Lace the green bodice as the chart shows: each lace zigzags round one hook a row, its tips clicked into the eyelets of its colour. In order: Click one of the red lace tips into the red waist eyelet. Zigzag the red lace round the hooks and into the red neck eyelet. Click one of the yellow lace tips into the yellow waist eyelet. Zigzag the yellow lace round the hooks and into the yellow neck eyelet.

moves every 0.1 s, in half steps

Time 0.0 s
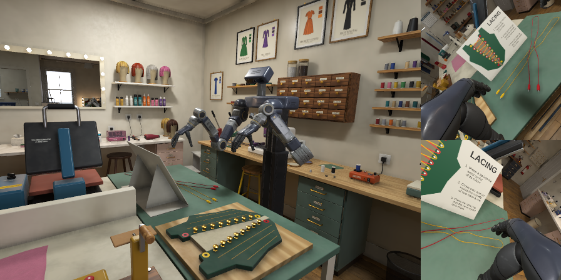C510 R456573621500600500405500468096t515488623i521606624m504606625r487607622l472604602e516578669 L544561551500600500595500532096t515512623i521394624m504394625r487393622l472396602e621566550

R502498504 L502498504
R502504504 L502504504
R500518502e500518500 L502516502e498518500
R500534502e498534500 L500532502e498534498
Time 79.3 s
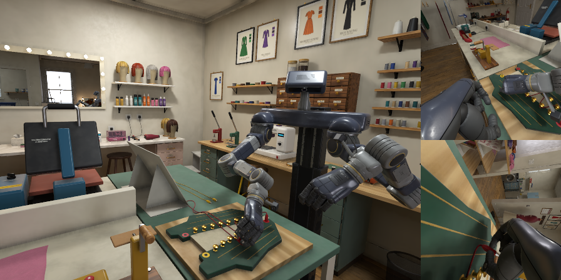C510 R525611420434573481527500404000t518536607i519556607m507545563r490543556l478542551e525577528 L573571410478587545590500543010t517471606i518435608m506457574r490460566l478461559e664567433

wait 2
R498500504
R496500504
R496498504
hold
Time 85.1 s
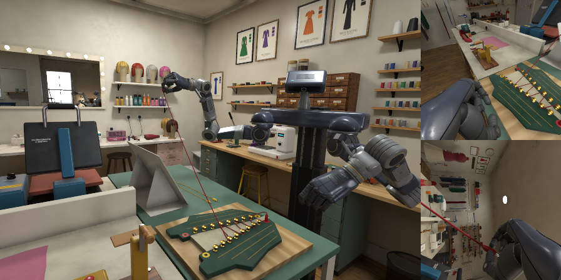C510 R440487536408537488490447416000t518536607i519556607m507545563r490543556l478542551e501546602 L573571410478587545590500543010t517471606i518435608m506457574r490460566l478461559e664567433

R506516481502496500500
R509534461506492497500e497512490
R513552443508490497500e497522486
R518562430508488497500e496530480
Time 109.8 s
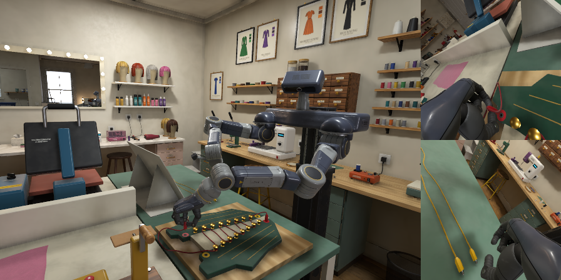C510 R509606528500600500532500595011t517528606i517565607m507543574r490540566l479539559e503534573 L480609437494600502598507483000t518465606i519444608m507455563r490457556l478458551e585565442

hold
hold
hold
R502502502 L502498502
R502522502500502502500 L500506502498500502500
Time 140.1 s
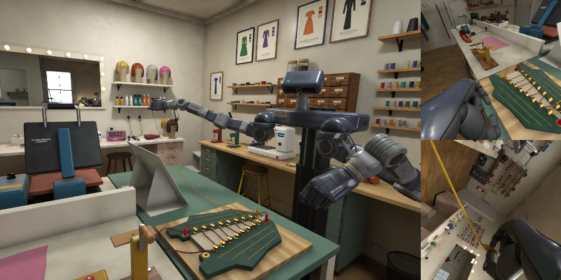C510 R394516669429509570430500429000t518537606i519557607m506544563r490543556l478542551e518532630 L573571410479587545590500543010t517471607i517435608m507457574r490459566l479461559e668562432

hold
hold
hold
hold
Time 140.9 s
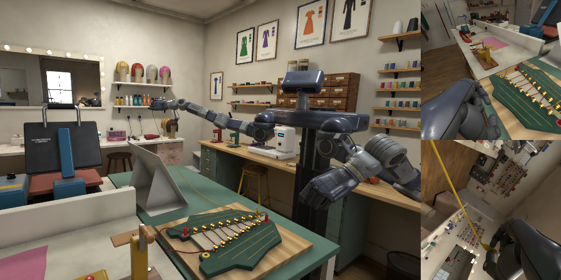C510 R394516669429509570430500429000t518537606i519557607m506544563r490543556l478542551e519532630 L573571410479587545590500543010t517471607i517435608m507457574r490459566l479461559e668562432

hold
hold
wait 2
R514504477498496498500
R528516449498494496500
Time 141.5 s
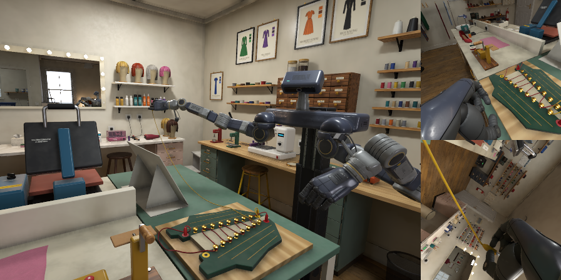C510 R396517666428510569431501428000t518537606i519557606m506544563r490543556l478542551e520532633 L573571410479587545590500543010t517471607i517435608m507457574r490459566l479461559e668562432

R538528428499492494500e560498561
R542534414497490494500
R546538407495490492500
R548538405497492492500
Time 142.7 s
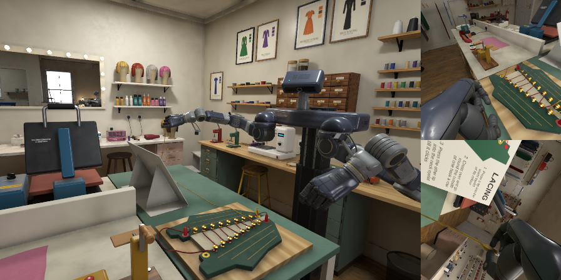C510 R430542608417528548451507413000t518537606i519557606m506544563r490543556l478542551e545533652 L573571410479587545590500543010t517471607i517435608m507457574r490459566l479461559e668562432

R565536424497486488500e509512505
R563536424497488490500e504510504
R563536422497488490500
R563538422497488490500
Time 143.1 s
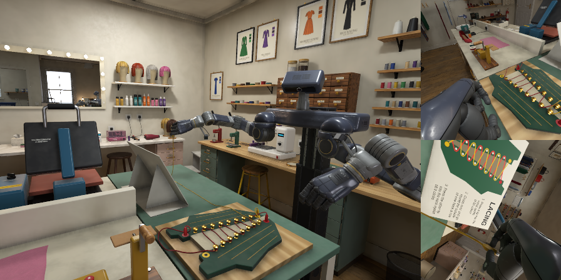C510 R442550593415534541459509409000t518537606i519557606m506544563r490543556l478542551e547536653 L573571410479587545590500543010t517471607i517435608m507457574r490459566l479461559e668562432

R563536422497490490500
R561536420497490490500
R559538420497490490500e471512489
R559538420497490490500e464510483
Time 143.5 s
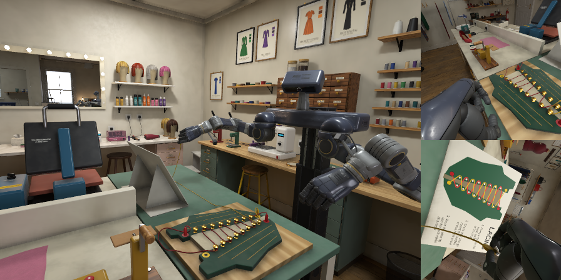C510 R457560573415542533468509406000t518537606i519557607m506544563r490543556l478542551e542539651 L573571410479587545590500543010t517471607i517435608m507457574r490459566l479461559e668562432

R559538420497488490500e460518480
R557538419497486490500e453518470
R555538419495486488500e449514467
R553538419495486488500e450516462
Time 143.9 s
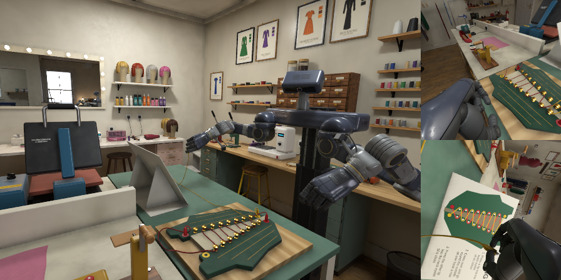C510 R469568554416549523479509403000t518537606i519557607m506544563r490543556l478542551e532543645 L573571410479587545590500543010t517471607i517435608m507457574r490459566l479461559e668562432

R553540417497486488500t503521485m500501499
R553540417497486488500
R553540417497488490500
R551538417497488490500e443524429
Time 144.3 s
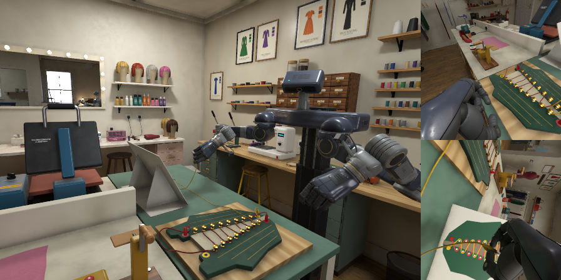C510 R481578535419556513489508401000t518537606i519557607m506545563r490543556l478542551e520549633 L573571410479587545590500543010t517471607i517435608m507457574r490459566l479461559e668562432

R551538417497488490500e449526422
R551538417497488492500e455528420
R553540417495488492500e462528415
R553540417495488490500
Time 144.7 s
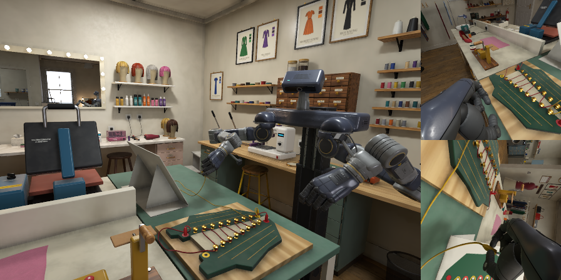C510 R492587515422562505499506400000t518537606i519557607m506545563r490543556l478542551e509554615 L573571410479587545590500543010t517471607i517435608m507457574r490459566l479461559e668562432

R553540417497488490500
R553540419497488490500
R551538419497488490500e488530417
R551538417495488490500e493524418
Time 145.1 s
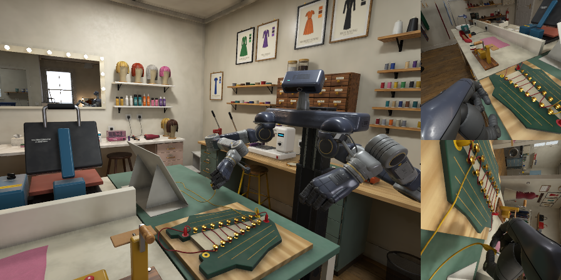C510 R504596496427568497508504400000t518537606i519557607m506545563r490543556l478542551e505562596 L573571410479587545590500543010t517471607i517435608m507457574r490459566l479461559e668562432

R551540417495488490500e499524420
R551538419497488492500
R549534423497488492500
R548530427495490492500
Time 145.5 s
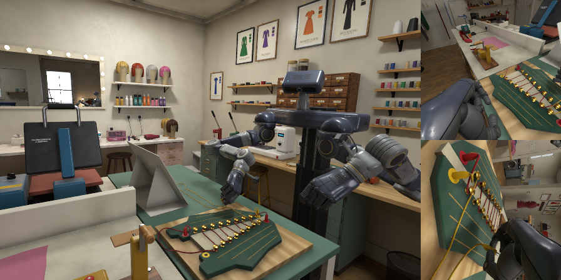C510 R513604480431572491515502401000t518537606i519557607m506545563r490543556l478542551e506567578 L573571410479587545590500543010t517471607i517435608m507457574r490459566l479461559e668562432

R548524431495494494500e518514428
R550518431
R552510431
R554502431
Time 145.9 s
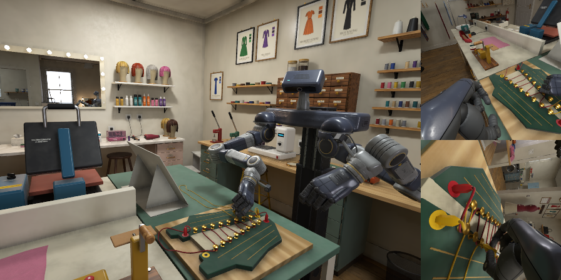C510 R524609463433573488518500402000t518537606i519557607m506545563r490543556l478542551e511570561 L573571410479587545590500543010t517471607i517435608m507457574r490459566l479461559e668562432

R554498431e535492417
R552500433e537488420
R547502438
R543506442
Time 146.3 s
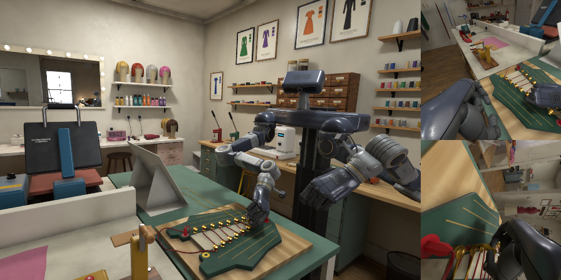C510 R537609446433573488518500402000t518537606i519557607m506545563r490543556l478542551e519569543 L573571410478587545590500543010t517471607i517435608m507457574r490459566l479461559e668562432

R538510450
R531512463
R516508482
R506500497500498500500
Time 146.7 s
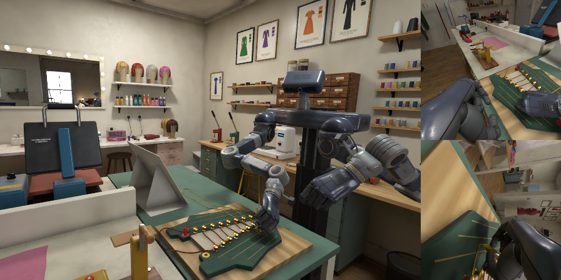C510 R542612439433573488518500402000t518537606i519557607m506545563r490543556l478542551e527569535 L573571410478587545590500543010t517471607i517435608m507457574r490459566l479461559e668562432

R500498502
hold
R496498502
R480498500
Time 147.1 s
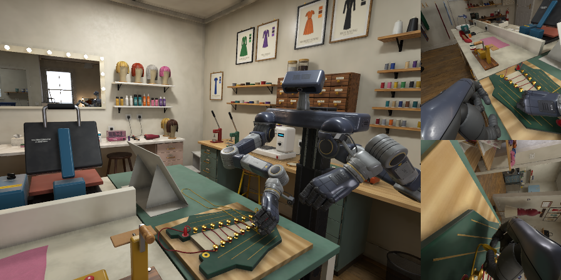C510 R541612439433573488519500402000t518537606i519557607m506545563r490543556l478542551e526569535 L573571410478587545590500543010t517471607i517435608m507457574r490459566l479461559e668562432

R462498497498500500500e487492509
R454492504
R453488516
R461484534
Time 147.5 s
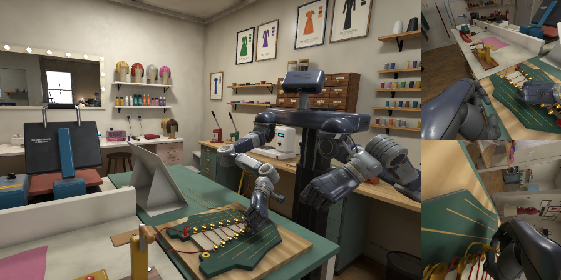C510 R531610440433573487518500402000t518537606i519557607m506545563r490543556l478542551e522568539 L573571410478587545590500543010t517471607i517435608m507457574r490459566l479461559e668562432

R464482549
R460486564500500502500e463500558
R454492572e462500568
R451494577e463500576
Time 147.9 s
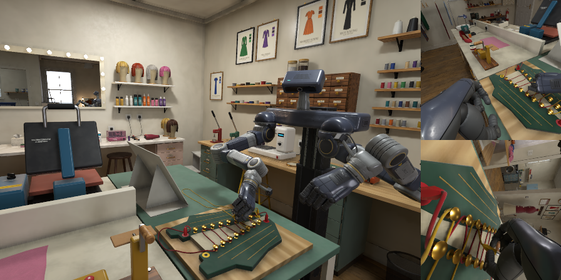C510 R522608454433573487519499402000t518537606i519557607m506545563r490543556l478542551e514568553 L573571410478587545590500543010t517471607i517435608m507457574r490459566l479461559e668562432

R449492577e467500579
R447480579e470494585
R445468581e472482589
R443458583
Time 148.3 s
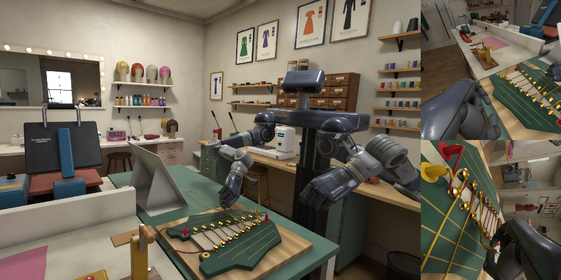C510 R510602471433573487519499402000t518537606i519557607m506545563r490543556l478542551e507567572 L573571410478587545590500543010t517471607i517435608m507457574r490459566l479461559e668562432

R445454581500502500500
R447454579500508504500
R451454577501512508500e494470567
R453454577503514508500
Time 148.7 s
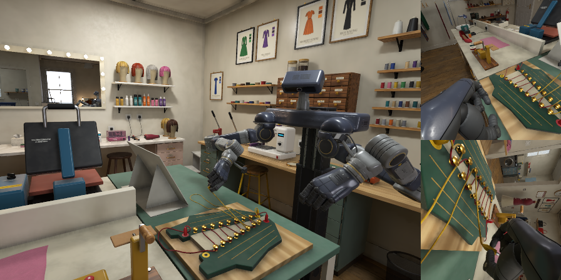C510 R499594487430570490514500401000t518537606i519557607m506545563r490543556l478542551e504561591 L573571410478587545590500543010t517471607i517435608m507457574r490459566l479461559e668562432

R451452579503514510500
R449450581501514510500
R449450581501514510500e512470569
R449450581501512510500e517464573
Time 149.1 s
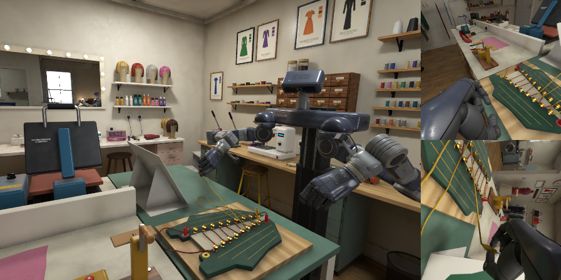C510 R486581506424565499503501400000t518537606i519557607m506545563r490543556l478542551e506555606 L573571410478587545590500543010t517471607i517435608m507457574r490459566l479461559e668562432

R449450581501512510500
R449450581501514510500
R451448581501514510500
R449450581501514510500e534472561
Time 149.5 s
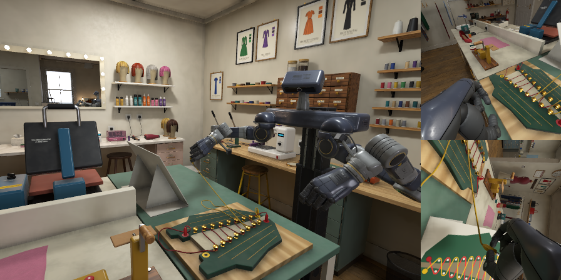C510 R475570524419559507493502400000t518537606i519557607m506545563r490543556l478542551e512549622 L573571410478587545590500543010t517471607i517435608m507457574r490459566l479461559e668562432

R449450581501514510500
R449450581501514510500
R449452579501514510500
R449450579501514510500
